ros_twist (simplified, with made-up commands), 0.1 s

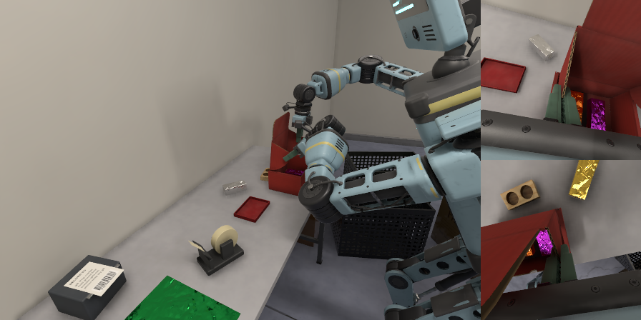R 560 -239 172, 8 -1 -100, -2 -100 0, 3. L 551 -57 159, 76 -1 -65, -1 -100 0, 3. Base. Camera 247 804 565, 47 -78 -41, -87 -49 -7

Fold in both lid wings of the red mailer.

right_twist: {linear: {x: -0.070, y: -0.003, z: -0.069}, angular: {x: 0.00, y: -0.86, z: 0.04}}
right_gripper: {position: 0.004}
left_twist: {linear: {x: -0.049, y: 0.009, z: -0.080}, angular: {x: -0.06, y: -0.86, z: 0.07}}
left_gripper: {position: 0.004}
cmd_vel: {linear: {x: 0.000, y: 0.000}, angular: {z: 0.00}}
